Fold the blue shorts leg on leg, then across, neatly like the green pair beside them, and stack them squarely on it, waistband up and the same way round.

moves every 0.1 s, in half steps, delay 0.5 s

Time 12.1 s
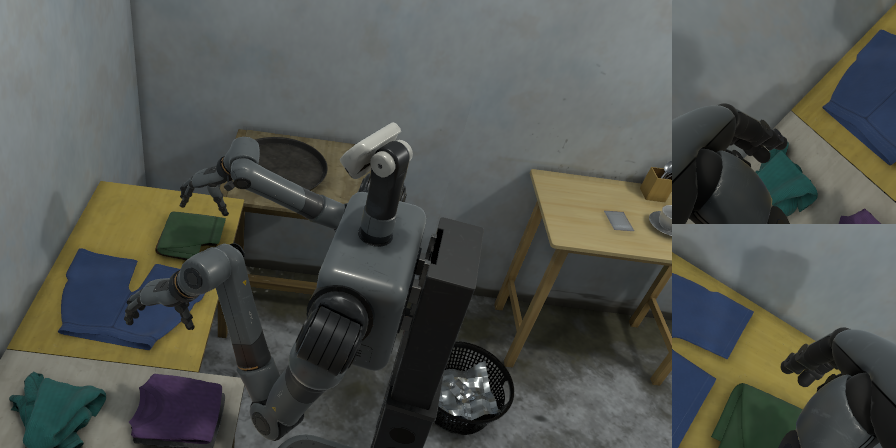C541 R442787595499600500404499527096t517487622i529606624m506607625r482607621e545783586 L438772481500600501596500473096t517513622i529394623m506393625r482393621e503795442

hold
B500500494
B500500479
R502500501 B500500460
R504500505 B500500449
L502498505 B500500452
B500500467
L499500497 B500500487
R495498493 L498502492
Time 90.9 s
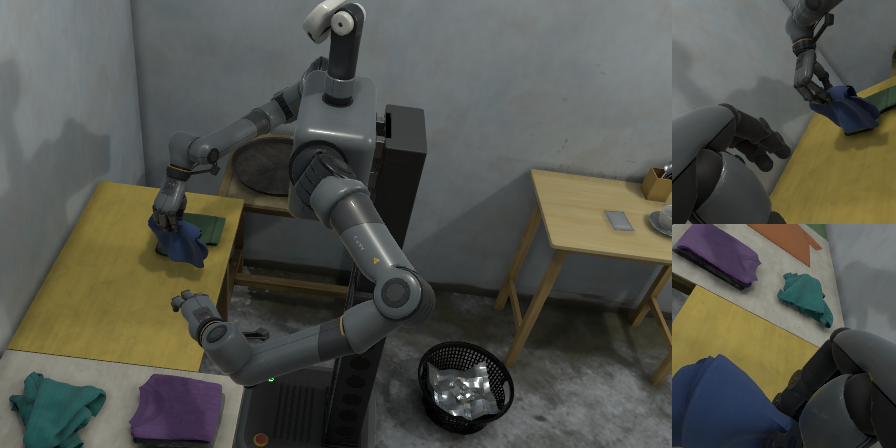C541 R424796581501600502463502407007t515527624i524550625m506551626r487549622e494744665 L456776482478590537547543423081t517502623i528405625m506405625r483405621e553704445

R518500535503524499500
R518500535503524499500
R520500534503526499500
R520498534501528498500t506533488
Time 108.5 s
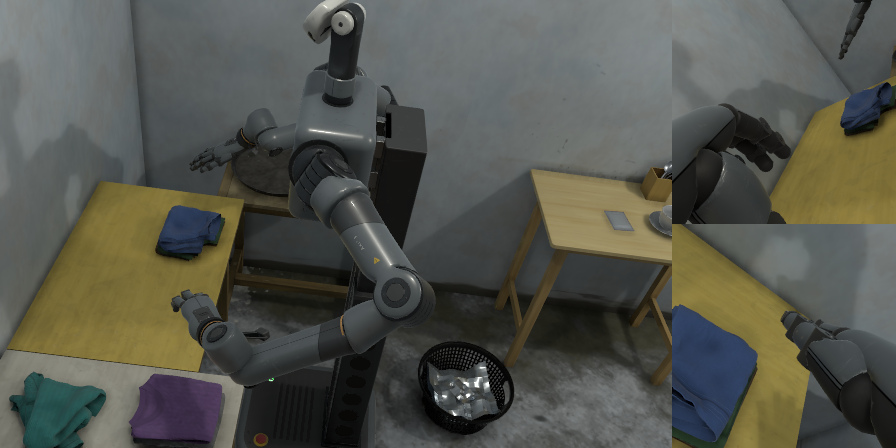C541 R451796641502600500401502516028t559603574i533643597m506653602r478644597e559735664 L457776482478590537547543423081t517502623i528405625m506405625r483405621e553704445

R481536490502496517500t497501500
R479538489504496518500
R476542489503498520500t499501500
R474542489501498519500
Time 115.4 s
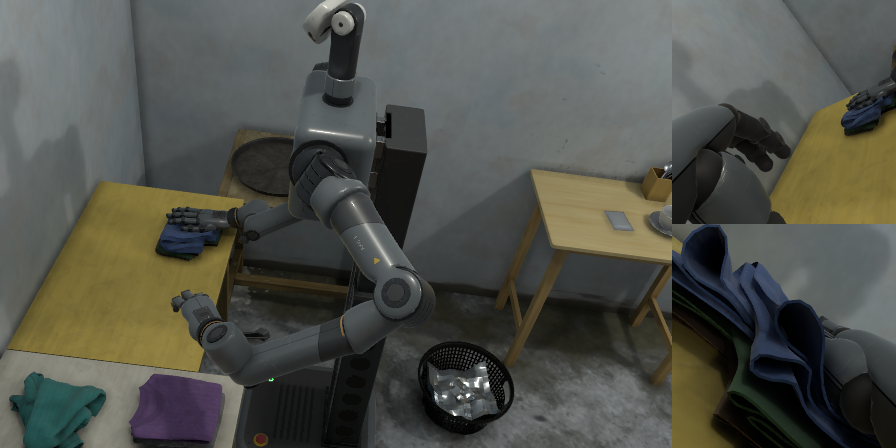C541 R429849629450586503414450505027t553604574i533642596m506653601r478644597e540765611 L457776482478590537547543423081t517502623i528405625m506405625r483405621e553704445

hold
Rt500500501
hold
Rt499500500i500499501
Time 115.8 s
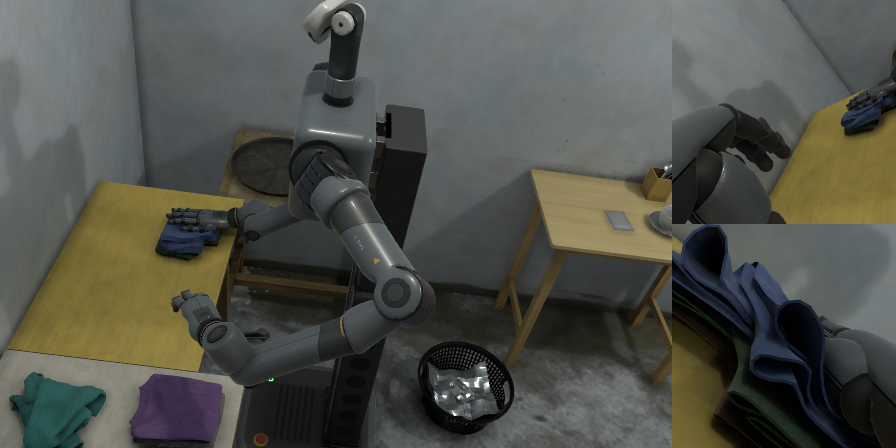C541 R429849629450586503414450505027t553604574i533642596m506653601r478645597e540765611 L457776482478590537547543423081t517502623i528405625m506405625r483405621e553704445

Rt500499500
Rt500500499r500499500
Rt499501500
Rr500498501
Rr500497502
Rt501500500
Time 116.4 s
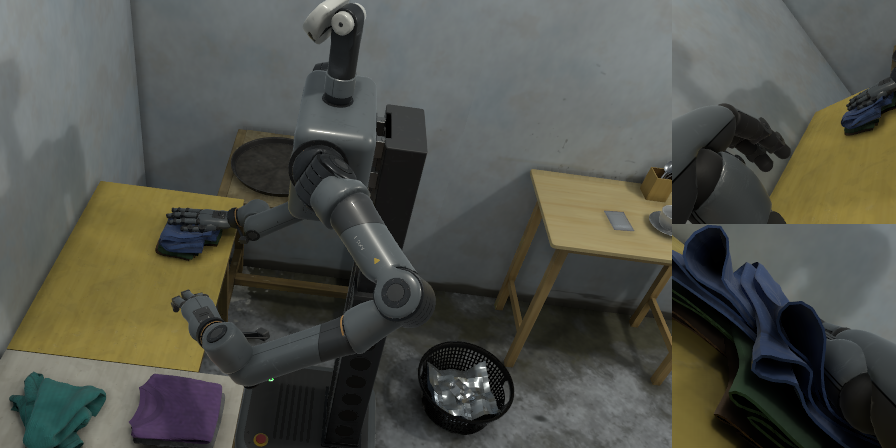C541 R429849629450586503414450506027t553604574i533643597m506653601r478646595e540765611 L457776482478590537547543423081t517502623i528405625m506405625r483405621e553704445

Rt501499500r500498502
R500502500i500499500r500500501
Rt499500500
Rt500500499
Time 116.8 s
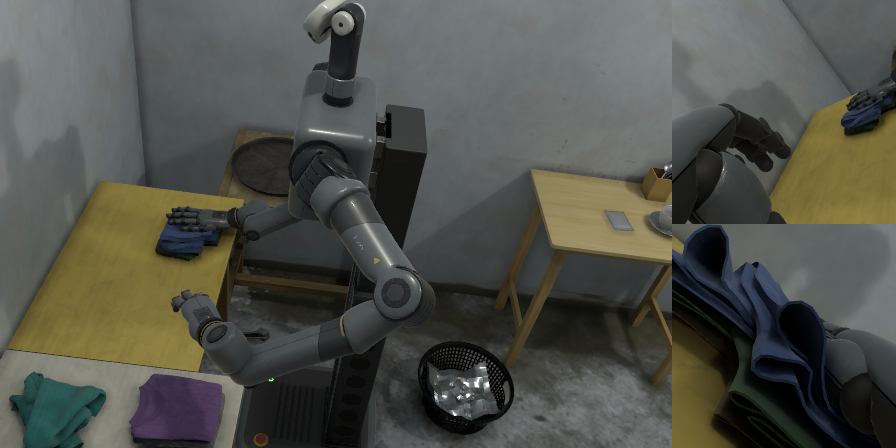C541 R429849629450586503414450505026t552605574i533643597m506653601r478644596e540765611 L457776482478590537547543423081t517502623i528405625m506405625r483405621e553704445

Rt499501500
R500498500
R500492500i500500501
R500486500t501499500r500500501
R500482500e514496508
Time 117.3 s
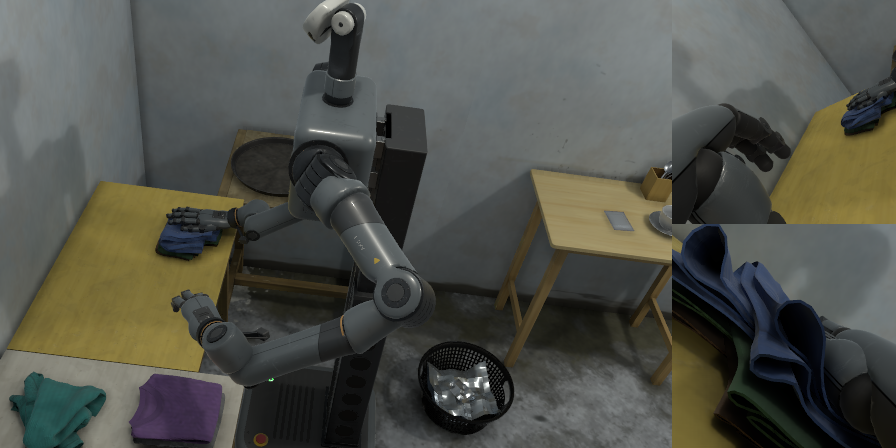C541 R429850629450586503414450506026t552605574i533642596m506653601r478644597e540765611 L457776482478590537547543423081t517502623i528405625m506405625r483405621e553704445

R499478502t503499500r500501500
R497474501501498503500t504499500
R498474499i500500499r500501499
R498474499t503499500r500500499
R496474498499498502500r500500499
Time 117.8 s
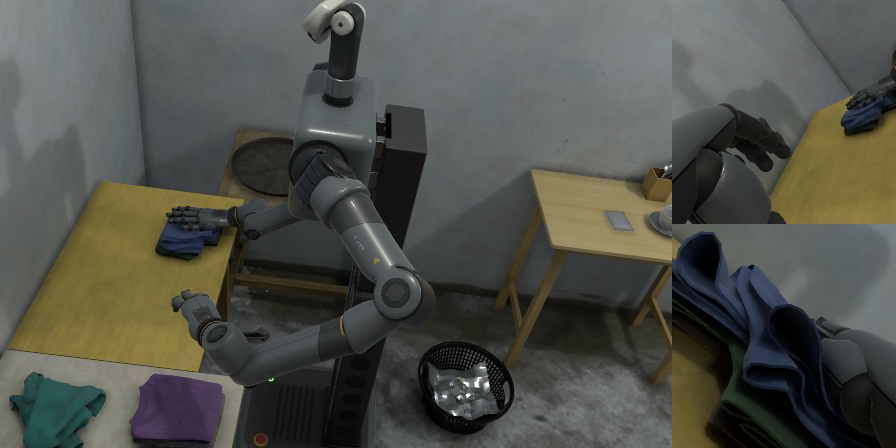C541 R429848629450586503414450505026t552605574i533643596m506653601r478644598e541765611 L457776482478590537547543423081t517502623i528405625m506405625r483405621e553704445

R497474494501494503500t501500500
R495474488500492504500
R493476478500490504500
R494482474500488504500
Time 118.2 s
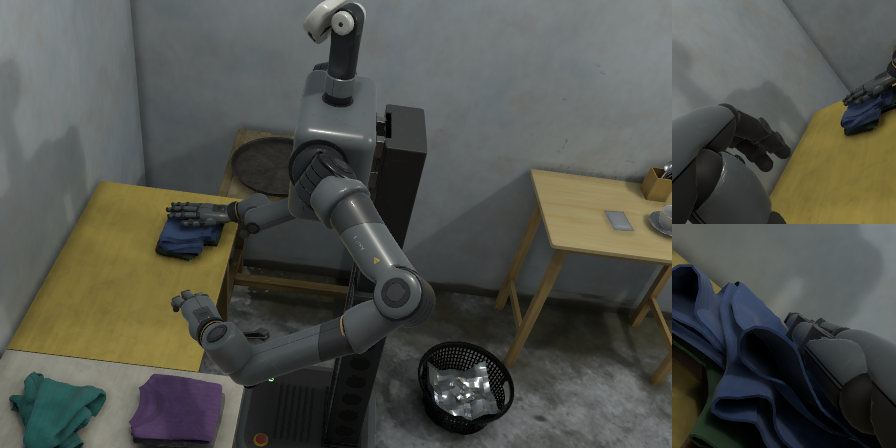C541 R429843629449586503414449505027t556604574i533642597m506653602r478644598e545764612 L457776482478590537547543423081t517502623i528405625m506405625r483405621e553704445

R494488469498488504500
R495494472499488502500
R495498475499490502500
R496500478499490502500
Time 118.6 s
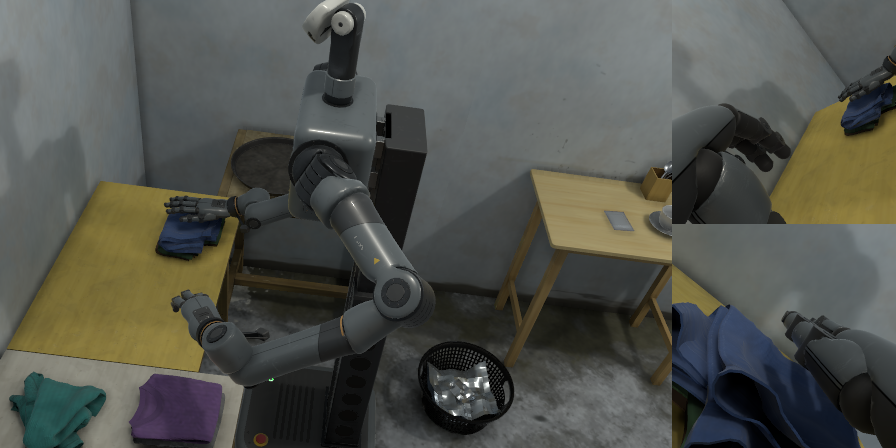C541 R428838628448585502415448502028t558603574i533642596m506653602r478644597e547763614 L457776482478590537547543423081t517502623i528405625m506405625r483405621e553704445

R498500478499492502500
R498502483499494502500
R497502485499494502500
R497500489
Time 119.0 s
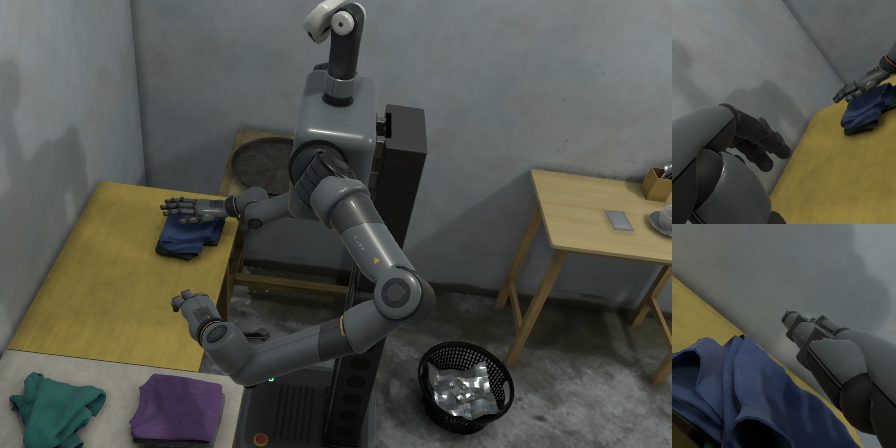C541 R427834621446584496416445494028t558603574i533642596m506653602r478644597e548763618 L457776482478590537547543423081t517502623i528405625m506405625r483405621e553704445

R500500496500498500500
R501500498
hold
hold
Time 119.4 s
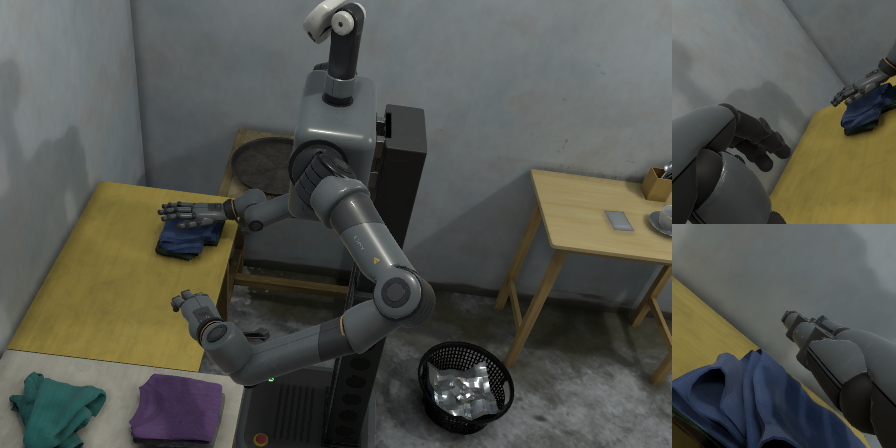C541 R426834616445583492418444489028t558603574i533642596m506653602r478644597e548763620 L457776482478590537547543423081t517502623i528405625m506405625r483405621e553704445

hold
Re498502487
hold
Re497502476
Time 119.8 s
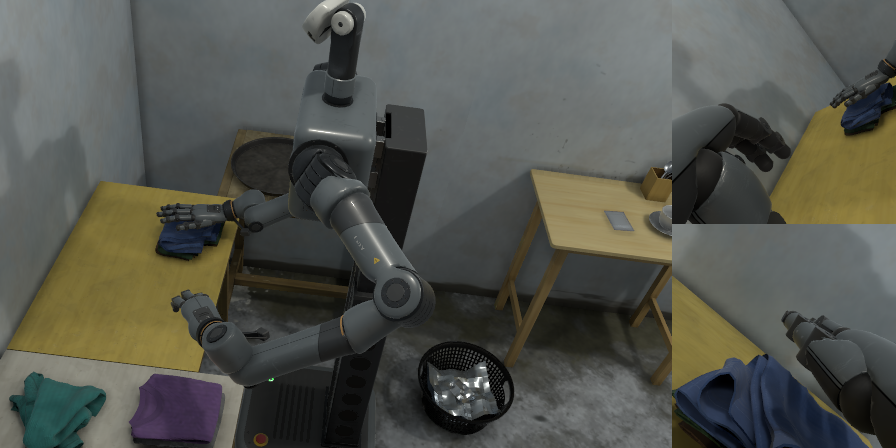C541 R426834615445583491418444488028t558603574i533642596m506653602r478644597e547763621 L457776482478590537547543423081t517502623i528405625m506405625r483405621e553704445

R499500502e496502470
Re496502470
Re493502471
Re492500468
Re493500467
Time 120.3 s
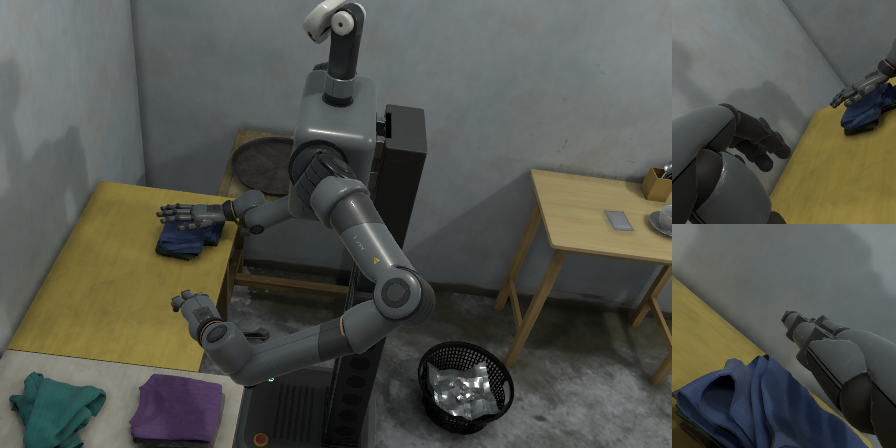C541 R426834615445583491418444488028t558603574i533642596m506653602r478644597e547763620 L457776482478590537547543423081t517502623i528405625m506405625r483405621e553704445

R504500497501502498500
R505500496501504494500e504496484
R506502492501506489500
R509502491502506488500
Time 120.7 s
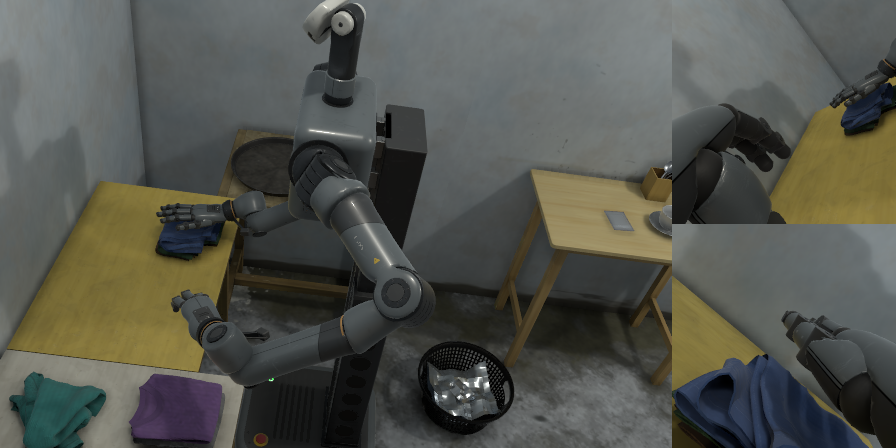C541 R426834615445583491418444488028t558603574i533642596m506653602r478644597e546764613 L457776482478590537547543423081t517502623i528405625m506405625r483405621e553704445

R512504491503506486500
R513504489501508485500
R511506488501510482500
R510508490501510480500
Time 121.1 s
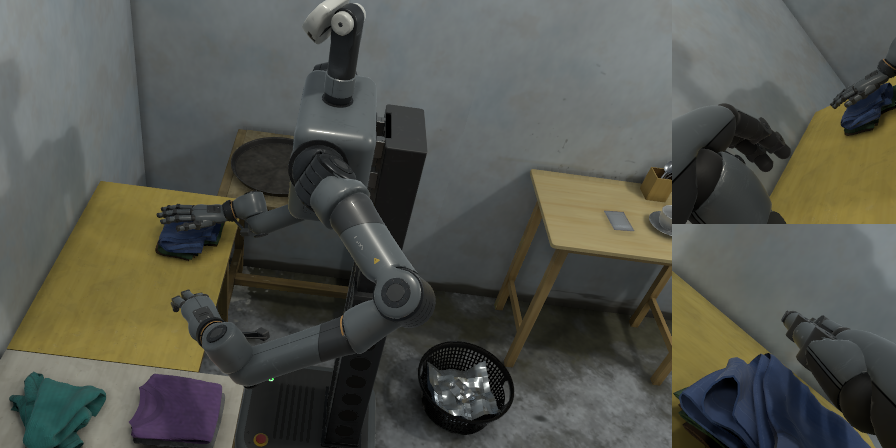C541 R427834614447585493416447489028t558603574i533642596m506653602r478644597e545763608 L457776482478590537547543423081t517502623i528405625m506405625r483405621e553704445

R509510491501508482500
R508512493501506485500
R508514493500504487500
R506516492499504488500
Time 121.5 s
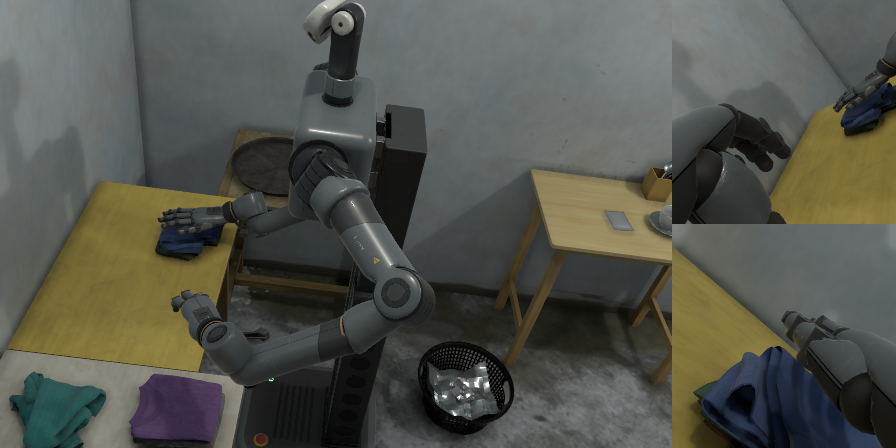C541 R430836612457590496410457494028t558603574i533642596m506653602r478644597e548762609 L457776482478590537547543423081t517502623i528405625m506405625r483405621e553704445

R506516494501504489500e490504527
R504514497500504491500e487502532
R503512499499502493500e489502528
R503510499499502493500e490502522
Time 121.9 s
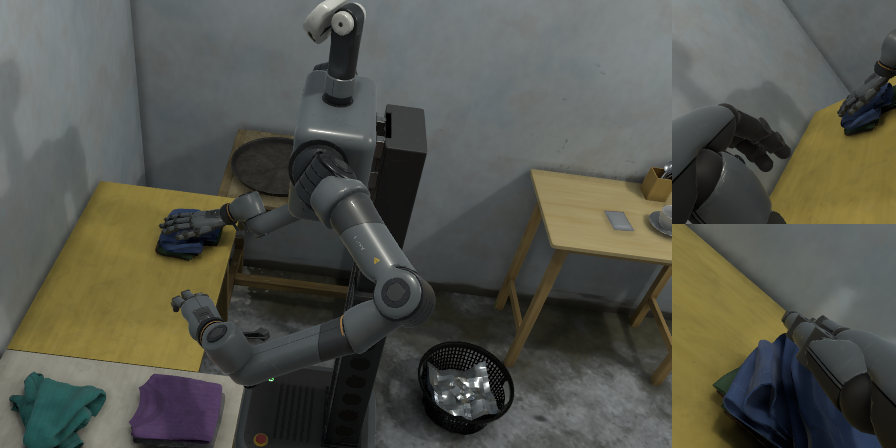C541 R432838610469595499405469499028t558603574i533642596m506653602r478644597e549762617 L457776482478590537547543423081t517502623i528405625m506405625r483405621e553704445

R503508499e492502514
hold
hold
Rr500500501
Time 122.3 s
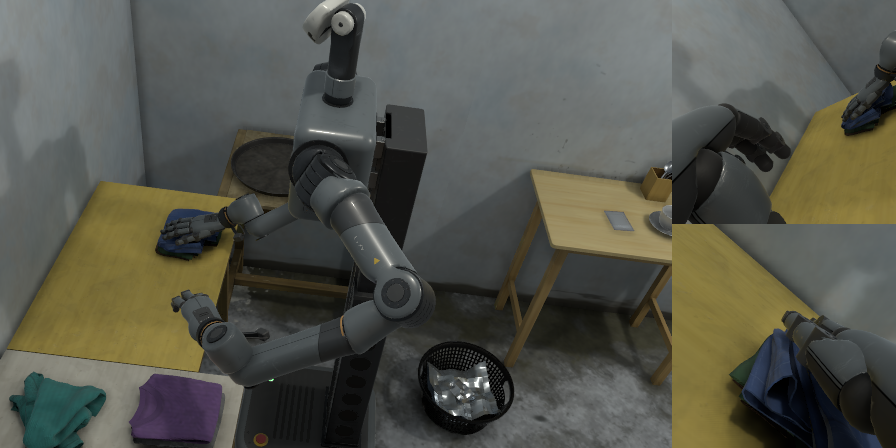C541 R433842609476597500403476502028t558603574i533642596m506653602r478644597e547763623 L457776482478590537547543423081t517502623i528405625m506405625r483405621e553704445

hold
hold
Rr500499500
Rr500501499
